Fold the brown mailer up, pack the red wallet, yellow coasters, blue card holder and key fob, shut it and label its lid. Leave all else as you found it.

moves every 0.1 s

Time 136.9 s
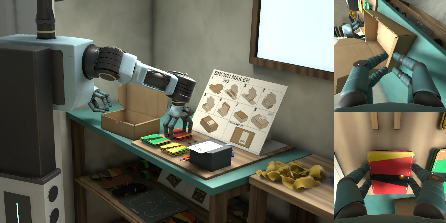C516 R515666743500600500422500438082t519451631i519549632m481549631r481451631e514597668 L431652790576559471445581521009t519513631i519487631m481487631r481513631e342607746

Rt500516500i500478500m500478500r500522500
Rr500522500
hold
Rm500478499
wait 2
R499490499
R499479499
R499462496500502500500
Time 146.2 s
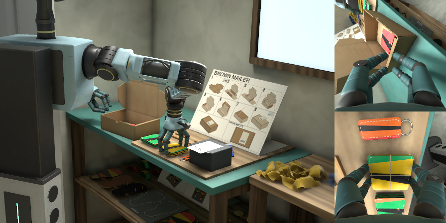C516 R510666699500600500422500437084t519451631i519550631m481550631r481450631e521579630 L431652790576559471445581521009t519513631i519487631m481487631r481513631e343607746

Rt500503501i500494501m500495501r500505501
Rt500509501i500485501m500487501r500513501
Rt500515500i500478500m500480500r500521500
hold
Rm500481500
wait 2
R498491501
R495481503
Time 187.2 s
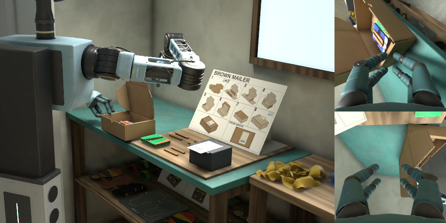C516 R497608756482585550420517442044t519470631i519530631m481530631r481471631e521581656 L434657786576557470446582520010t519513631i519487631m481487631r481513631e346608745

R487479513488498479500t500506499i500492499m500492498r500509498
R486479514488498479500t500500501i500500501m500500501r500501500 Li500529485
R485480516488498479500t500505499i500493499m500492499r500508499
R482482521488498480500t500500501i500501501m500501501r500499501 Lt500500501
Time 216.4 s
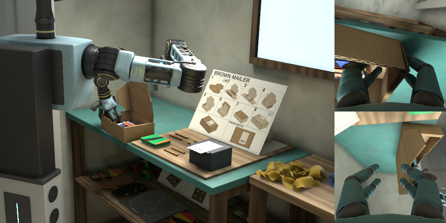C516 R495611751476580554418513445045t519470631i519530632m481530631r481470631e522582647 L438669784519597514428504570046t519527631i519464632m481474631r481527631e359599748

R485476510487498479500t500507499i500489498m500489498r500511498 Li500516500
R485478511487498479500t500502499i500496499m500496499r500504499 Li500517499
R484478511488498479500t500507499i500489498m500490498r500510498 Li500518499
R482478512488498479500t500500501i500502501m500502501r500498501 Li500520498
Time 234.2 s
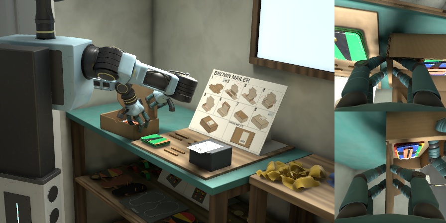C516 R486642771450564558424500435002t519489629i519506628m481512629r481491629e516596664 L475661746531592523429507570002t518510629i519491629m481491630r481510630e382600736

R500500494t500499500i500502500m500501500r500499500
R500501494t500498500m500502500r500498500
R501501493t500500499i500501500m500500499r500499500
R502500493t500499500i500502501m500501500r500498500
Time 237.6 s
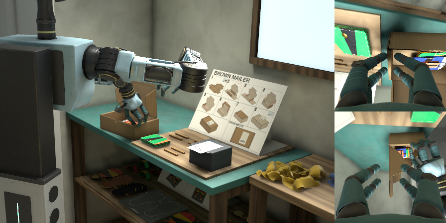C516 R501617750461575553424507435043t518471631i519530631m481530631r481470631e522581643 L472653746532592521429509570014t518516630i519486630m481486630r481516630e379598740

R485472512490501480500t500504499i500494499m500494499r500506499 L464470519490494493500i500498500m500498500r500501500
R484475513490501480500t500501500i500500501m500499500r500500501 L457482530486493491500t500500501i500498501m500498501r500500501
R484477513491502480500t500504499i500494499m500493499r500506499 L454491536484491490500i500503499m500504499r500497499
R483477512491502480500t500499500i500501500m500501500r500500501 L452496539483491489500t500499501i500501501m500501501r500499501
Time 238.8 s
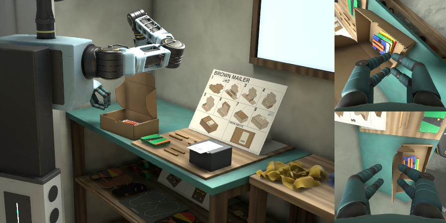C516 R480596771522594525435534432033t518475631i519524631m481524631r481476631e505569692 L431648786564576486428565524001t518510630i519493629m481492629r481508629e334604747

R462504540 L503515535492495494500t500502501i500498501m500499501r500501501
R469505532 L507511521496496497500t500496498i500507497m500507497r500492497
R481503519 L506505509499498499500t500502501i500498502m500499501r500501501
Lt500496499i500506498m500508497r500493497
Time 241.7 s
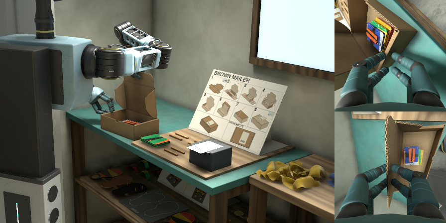C516 R469610780524593526436536432003t518490629i519509629m481509629r481491630e494573701 L434657793568571483431571516010t518510631i519484632m481490631r481510631e346606746

Rt500510495i500484492m500484491r500517491 Li500515497
Rt500508496i500487493m500486493r500515492 Li500516496
Rt500506497i500488494m500488494r500514493 Li500517496
Li500518495
Li500518495
Li500519494
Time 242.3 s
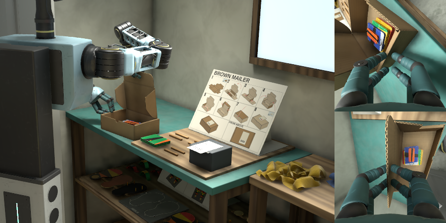C516 R469610780524593526436536432000t518493628i519507628m481507628r481493629e494573701 L435657793569571483431571516008t518510631i519486633m481490631r481510631e346605746

Li500519494
Li500520493
Li500520493
Li500521492
R501499500 Li500521492
R501498500 Li500522491
hold
Li500523491
hold
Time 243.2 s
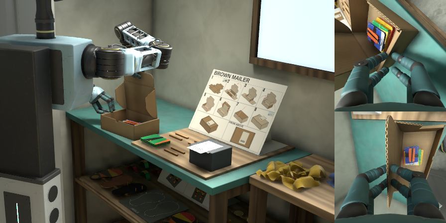C516 R469610780524593526436535432000t518493628i519507628m481507628r481493629e494573701 L435657793569571483431571516006t518510631i519487632m481490631r481510631e347605746

Li500523491
hold
Li500523490
R499499498501500499500t500508497i500486493m500486493r500517491
R497500496503500497500i500485493m500485493 Li500524490
R495501494506500495500
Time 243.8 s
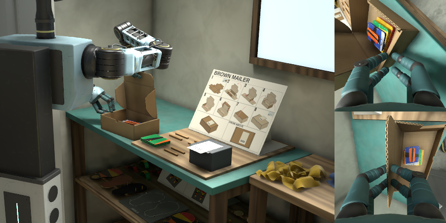C516 R469610780525593527436537433000t518493629i519507628m481507629r481493629e494573701 L435656793569571483431571516006t518510631i519488632m481490631r481510631e347605746

R493503493509500492500i500485492m500485492
R494505494511500489500t500508496
R497509496514500486500 Li500524489
R502513502515500485500 Li500524489
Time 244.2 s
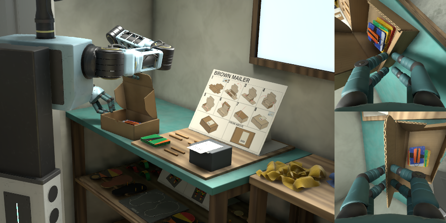C516 R467611778536584539442553439000t518492629i519507628m481506628r481492629e496574700 L435656793569571483431571516005t518510631i519488632m481490631r481510631e347605746

R509519509516500484500 Li500525489
R514525514516500484500i500488495m500488494r500519490
R516529516516500484500t500511495i500490495m500489495r500519490
R516532516516500484500
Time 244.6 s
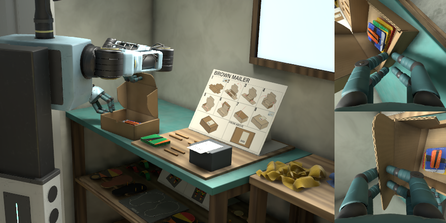C516 R470614781551566555454575453000t518487630i519499623m481499623r481487631e497577699 L435656792569571484431571516005t518510631i519489632m481490631r481510631e347605746

R515533515515499484500 Li500525488
R512530512513499486500i500497500m500496499r500523488
R509526509510500490500
R506521506506500494500
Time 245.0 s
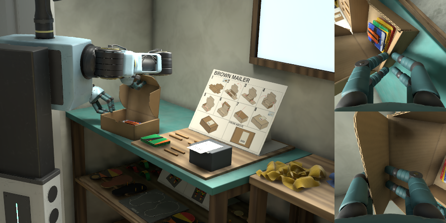C516 R474620785561545566469590468000t518485631i519496622m481496622r481485631e496581699 L435656792569571483431571516005t518510631i519489632m481490631r481510631e347605746

hold
Li500525487
hold
hold
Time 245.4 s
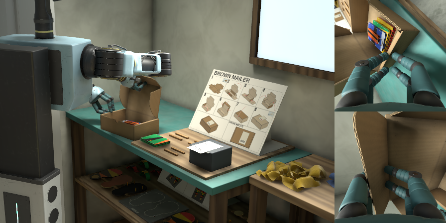C516 R474621786562540567472592472000t518484631i519496622m481495622r481484632e495582699 L435656792569571483431571516004t518511632i519490631m481490631r481510631e347605746

Lt500500499
hold
Lt500499499
R501512501496500502500
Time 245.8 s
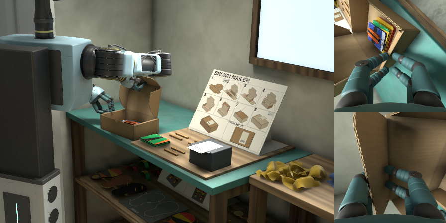C516 R474621786562540567472592471000t518484631i519496622m481495622r481484632e495582699 L435656792569571483431571516004t518511631i519490631m481490631r481510631e347605746

R499509499493500504500 Li500524488
R497505496490500507500t500516493i500501501m500500501r500524489
R494500493488500510500t500515495i500502502m500502503r500522491
R493497493487500512500t500507498i500501501m500501501r500511496 Lt501498500i500524489
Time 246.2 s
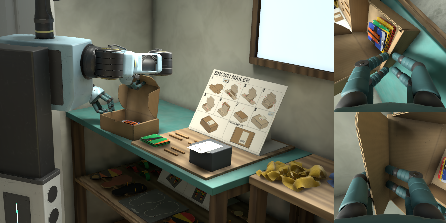C516 R472619784558551563465586463000t518486631i519498624m481497623r481485631e496581699 L435656792569571483431571516004t518511631i519490631m481490631r481510631e347605746

R494495494487501512500t500499500i500499499m500499499r500499500
R496495496488501511500t500496500i500500499m500500499r500497500
R498494498490500509500t500495500i500502500m500502500r500496500 Lt500498500i500524489
R499493499492500508500t500499500i500500499m500500499r500499500
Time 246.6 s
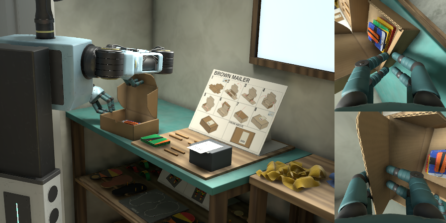C516 R471618782551566555455575452002t518481631i519499623m481499623r481482632e497579699 L435656793568571483431571516004t519511631i519490631m481490631r481510631e347605746

R500493499493500507500t500498500i500502500m500502500r500498500
R500495500492500507500t500495500i500514504m500514504r500494500
R501497501492500507500i500519506m500519506 Li500524489
R501499501492500508500t500494500i500521506m500521506r500493499 Lt500498499
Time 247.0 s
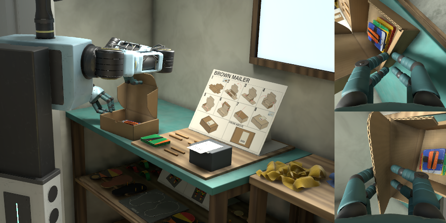C516 R471616782545575548448566446019t518477631i519512627m481512627r481477632e497578699 L435656792568571483431570516004t519511631i519490631m481490631r481510631e347605746

R502501502492500508500i500516504m500516504r500496499e499496501
R502503502492500508500t500495500i500513503m500514503r500495500
R501504503492500508500r500496500
R502505503491500509500t500495500i500508501m500509501r500494500
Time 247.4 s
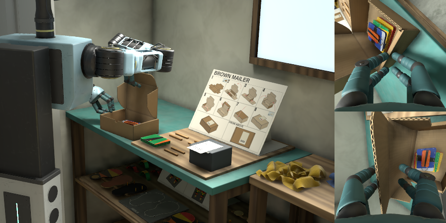C516 R471617782538584540442555440039t518472631i519527631m481527631r481472631e496577699 L435656792568571483431570516004t519511631i519490631m481490631r481510631e347605746

R503505504490500509500t500496500i500506500r500496500
R504505505490500510500t500494500i500507500m500507500r500495500 Lt500497499
R505506505489500510500t500496500r500496500
R505507505489500511500t500495500i500506500m500506500r500494500
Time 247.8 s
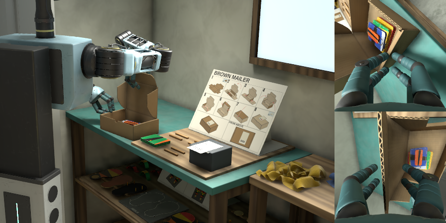C516 R472618783528591530437541434051t518466631i519533631m481533631r481467631e494577701 L435656792568571483431571516004t519511631i519490631m481490631r481510631e347605746

R505508505489500511500
R502508503489500511500t500495500i500506500m500506500r500494500 Li500523489
R498509499489500511500t500496500
R496509497490500510500t500495500i500505500m500505500r500495500
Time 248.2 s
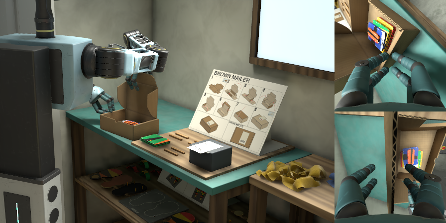C516 R472622783514598515432520429063t518461631i519539631m481540631r481461631e490577703 L435656792568571483431571516004t519510631i519490631m481490631r481510631e347605746

R496509496491500508500
R496507497493499506500
hold
hold
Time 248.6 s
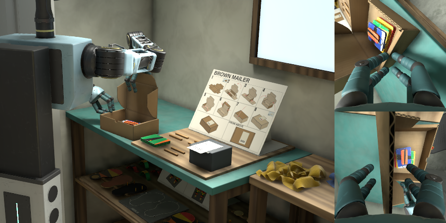C516 R471624782507599508432510428068t518458631i519542631m481542631r481458631e488578705 L435656792568571483431571516004t519510631i519490631m481490631r481510631e347605746

hold
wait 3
R501502501
hold
hold
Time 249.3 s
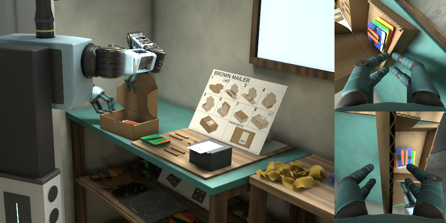C516 R471624782507599508432511428068t518458631i519542631m481542631r481458631e488578705 L435656792568571483431571516004t519510631i519490631m481490631r481510631e347605746

hold
R496499496497501503500t500498500i500502500m500502500r500498500
R490496490495501506500t500495500i500505500m500505500r500495500 Lt499497499
R483495483491501509500
R479494478488500512500t500495500i500506500m500505500r500495500
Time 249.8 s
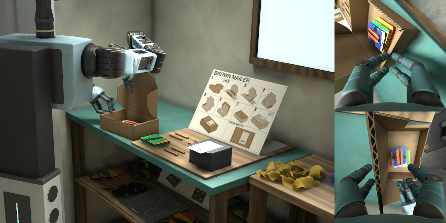C516 R468623779502600503431503428075t518454631i519545631m481545631r481455631e488578705 L435656792568571483431571516004t518510631i519490631m481490631r481510631e347605746

R476496475485500514500i500504500 Lt500497499
R474498474483500516500i500503500m500503500r500497500
R473503473482500516500r500498500 Lt501497499
R474508474483500516500i500498500m500498500r500501500
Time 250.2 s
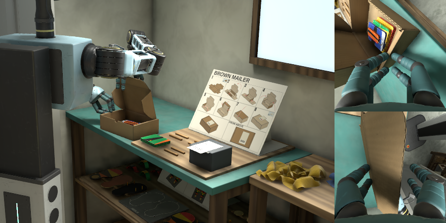C516 R460621770486598487432481429083t518450631i519549631m481548631r481450631e487580705 L435656792568571483431571516003t518510631i519490631m481490631r481510631e347605746

R476514476485500514500t500505500i500491500m500491500r500509500e498513499
R480517480487500512500t500507500i500490500m500490500r500511500e499510499 Lt501498499
R487516486491500509500t500507500i500492500m500491500
R493513492t500508500i500492500m500491500r500511500 Li500523490
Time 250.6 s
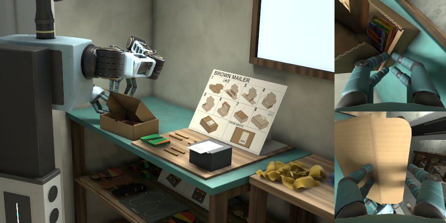C516 R451626761470591470437458435072t518454631i519542631m481541631r481455631e486584705 L435656793568571483431571516003t518510631i519490631m481490631r481510631e347605746

R497510497497500503500t500509500i500490500m500490500r500513500
R500509499t500510500i500488499m500488499r500514500
R501508501t500509500i500487499m500486499r500514500
R503509502t500507500i500485499m500485499r500513500
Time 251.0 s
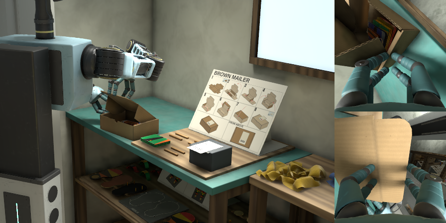C516 R449629760468589468438455436064t518462631i519541631m481541631r481462631e486586704 L435656792569571483431571516003t518510631i519490631m481490631r481510631e347605746

R504508503500500500500t500506500i500484499m500483499r500512499
R504508504500500499500t500505499i500482498m500482498r500512498
R505507505501500499500t500504499i500481497m500481497r500512498 Lt501499500
R505507505501500498500t500504499i500480497m500480497r500511498
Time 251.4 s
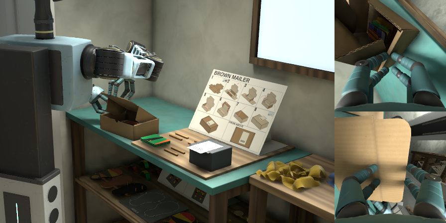C516 R450630760469590468438456435055t518467630i519538631m481539631r481471630e486586705 L435656792569571483431571516003t519509631i519489631m481490631r481510631e347605746

R505506505t500504500i500481497m500480497r500509499 L500510500i500523489
R504506505501501499500t500505500i500481497m500479497r500506499
R505505506501501499500t500503500m500480497
Rt500501500i500485498m500484498r500499500
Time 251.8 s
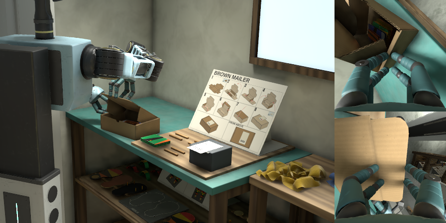C516 R450631760470590469438457434052t518469630i519537631m481538631r481479629e486586704 L435656792569571484431571516004t519510631i519489631m481490631r481510631e347605746

Rt500498501i500488499m500487499r500494502
Rt500496501i500493500m500491499r500491502
Rt500494501i500497500m500494500r500490502
Rt500493501i500499500m500497500r500490501 Lt499500500
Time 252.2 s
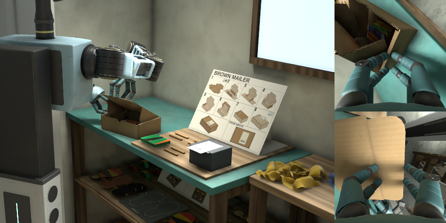C516 R451631761470590469438457434053t518467631i519536631m481538631r481472631e486586705 L435656793569571483431571516004t519510631i519490631m481490631r481510631e347605746

R501503503500500500500t500496500i500497500m500494500r500495500
R501503502t500502500i500490499m500487499r500504499
Rt500508499i500482498m500479497r500513498 Li500523489
Rt500509499i500481497m500478497r500514498
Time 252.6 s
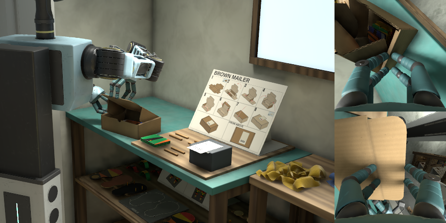C516 R451631761471590469438457434056t518465631i519536631m481538631r481472630e486586705 L435656793569571483431571516004t518510631i519490631m481490631r481510631e347605746

R501502502500500500500t500506499i500486498m500483498r500506499
R502502502500499500500t500497500i500498499m500495499r500491501
R502502502500498500500t500492501i500505500m500503500r500483502 Lt501500500
R502502501t500493501i500504500m500502500r500486501
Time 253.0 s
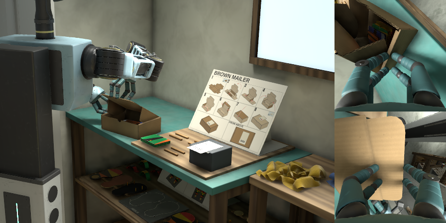C516 R451631761471590468440457433050t518469630i519535631m481537631r481471631e486586705 L435656793569571483431571516004t518510631i519490631m481490631r481510631e347605746

R501502501500498500500t500487501i500508500m500506500r500488500
R501501500i500503500m500503500r500495500
R500500499500497500500t500488500i500506500m500506500r500493500
R500499498t500489499i500506500m500506500r500493500
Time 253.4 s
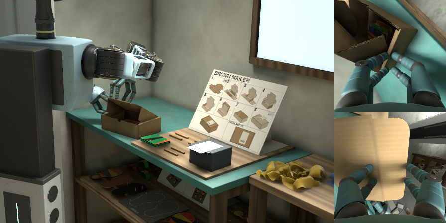C516 R451631761472590468441457432069t518456631i519541631m481541631r481460631e486586705 L435656793569571483431571516004t519510631i519490631m481490631r481510631e346605746

R499499498499497501500t500490499i500506500m500506500r500493500
R499499498499497501500t500498500i500505500m500505500r500493500 Li500522489
Rt500503501r500494500 Lt500499500
R500501499r500495500
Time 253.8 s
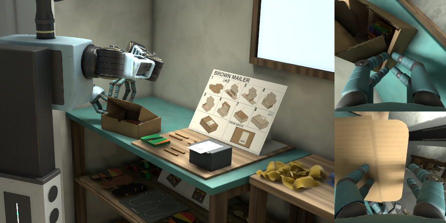C516 R451631760472590466444456430082t518448631i519546631m481546631r481454631e485586705 L435656793569571483431571516004t519510631i519490631m481490631r481510631e346605746

Rt500503500r500496500 Lt499499500
Rt500501500i500499500m500499500r500501500 Li500522490
Rt500504500i500493500m500493500r500508500
Rt500507500i500488500m500488500r500514500
Ri500492500m500492500r500510500
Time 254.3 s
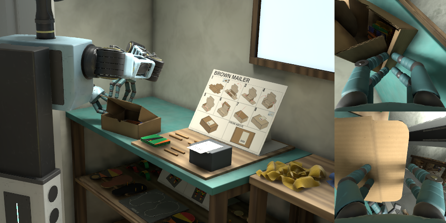C516 R451631760472590466444456430072t518454631i519542631m481542631r481456631e485586705 L435656793568571483431571516004t518510631i519490631m481490631r481510631e346605746

Rt500503500i500498500m500498500r500504500
Rt500499500i500504500m500504500r500498500
Ri500505500m500505500r500496500 Lt501500500
Rt500498500i500505500m500505500r500496500
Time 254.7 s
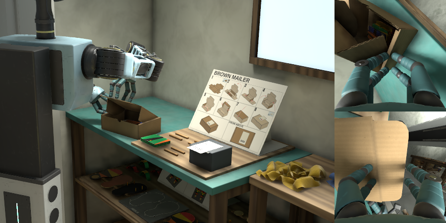C516 R451631760472590466444456430070t518456631i519542631m481542632r481459631e485586705 L435656793569571483431571516004t518510631i519490631m481490631r481510631e346606746

Rt500498500i500504500m500504500r500496500
R499500500i500503500m500503500r500496500
hold
Rt500499500i500502500m500502500
Rr500498500
Rt500499500
R500501500i500501500
R499503498
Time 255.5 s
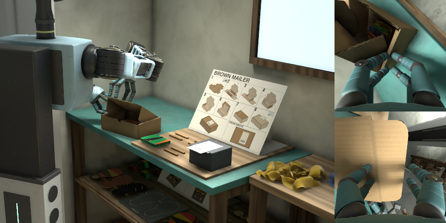C516 R451631760472590466444456430077t518453631i519546631m481546632r481454631e485586705 L435656793569571483431571516004t519510631i519490631m481490631r481510631e346605746

R497507496 Li500522491
R496510494501500499500
R495511493
R496510495501500499500t500506500i500493500m500493500r500507500
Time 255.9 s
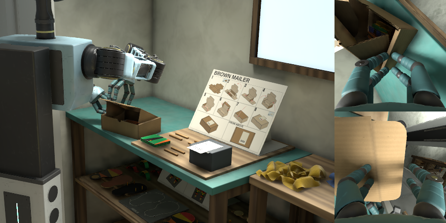C516 R450633758473591467443458429078t518452631i519546631m481546632r481453631e487588703 L435656793569571483431571516004t519510631i519490631m481490631r481510631e346606746

R499508498t500510500i500487500m500487500r500513500 Lt500499499
R501505501501500499500t500517499i500477498m500478498r500523498
R502503503t500516499i500478497m500478497r500523497
R502503503i500486497m500486497r500515498
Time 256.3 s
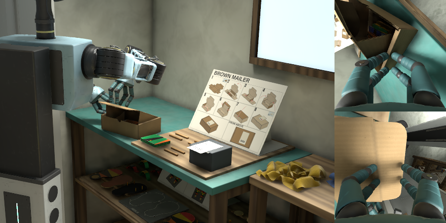C516 R450635758474591468443459429043t518468630i519527630m481527630r481472630e487589703 L435656793569571483431571516004t519510631i519490631m481490631r481510631e346606746

R502502503501500499500t500495501i500510501m500510501r500491501
R502503503502500499500t500490501i500515502r500485502 Lt499500500
R502503502503500498500t500489501
R501504501505500496500t500492500
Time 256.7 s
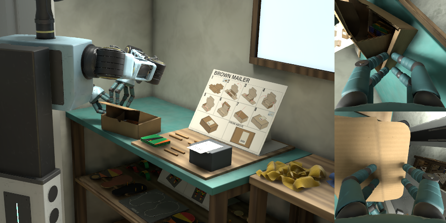C516 R450636759476592470442461428056t518463631i519535631m481535631r481465631e487589703 L435656793569571483431571516004t518510630i519490631m481490631r481510631e346606746

R499504500508500494500m500503500
R498505498511500491500t500498500
R498505497513500490500t500502500
R498505497513500490500t500504500
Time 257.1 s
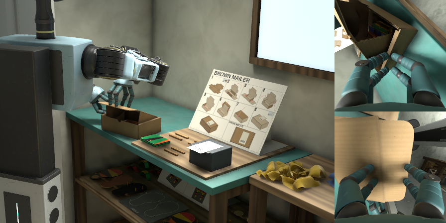C516 R450638759485597482439477424062t518459631i519537631m481537631r481463631e491589700 L435656793569571483431571516004t518510630i519490631m481490631r481510631e346606746

R498504497513500490500
R498504498513500490500t500501500i500497500m500497500r500503500
R498503498513500490500t500504500i500491499m500491499r500509499e509495495
R499502499512500490500t500508499i500485498m500485498r500515498
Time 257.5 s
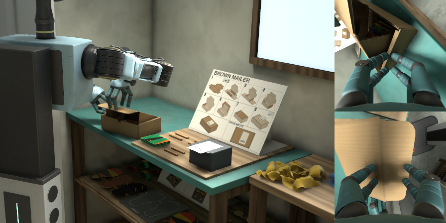C516 R450639758498600498438497422057t518462631i519535631m481535631r481465631e495589697 L435656793569571483431571516003t518510630i519490631m481490631r481510631e346606746

R500500501512500489500t500501500i500501500m500501500r500499500
R502498503512500490500
R504495505511500491500i500509501
R504495505508500494500t500499500i500507500m500506500
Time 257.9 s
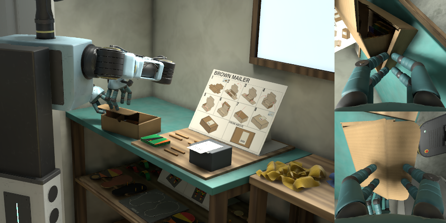C516 R450638759510599513438516423055t518464631i519535631m481534631r481466631e497587696 L435656793569571483431571516003t518510630i519490631m481490631r481510631e347605746

R503497504i500505500m500503500
Rm500501500
Li500522490
Ri500500501
Ri500499501
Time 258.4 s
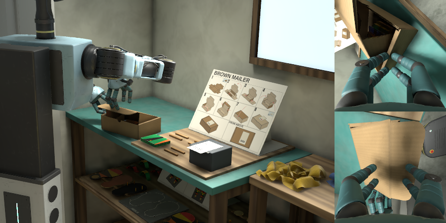C516 R451637760512598516439521424059t518464631i519539631m481536631r481464631e497587696 L435656793569571483431571516003t518510630i519490631m481490631r481510631e347605746

R498498498498500501500t500499500i500500501m500501500r500498500
R495494494494500504500i500499500
R493487492492500506500
R492479491492499507500 Lt501501500
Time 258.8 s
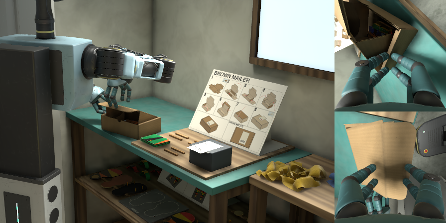C516 R450634758508599510438513423059t518463631i519538631m481537631r481463631e497586697 L435656793569571483431571516003t518510630i519490631m481490631r481510631e347605746

R495474494497499503500t500502500i500498500m500497500r500503500 Lt501501501
R500473500505500497500t500507499i500490499m500489499r500511499
R505475506510500492500t500508499i500488498m500487498r500513498
R508478510512500490500t500509499i500488498m500487498r500513498 Lt500499500
